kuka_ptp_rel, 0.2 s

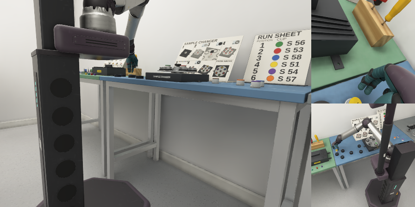R joints -28 63 39 71 107 -30 -129, 504 522 866, -1 0 -100, 72 70 -1, 47, tips 15 16 124, 24 78 125, 7 77 126, -10 40 66, -21 39 60. Torso joints 680. Base. Camera -217 -698 861, 62 77 -17, 78 -62 3

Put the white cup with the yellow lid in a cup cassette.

PTP_REL {A1 -0.15, A2 0.27, A3 0.06, A4 -0.36, A5 -0.05, A6 -0.11, A7 -0.07}
GRIP(46.9)
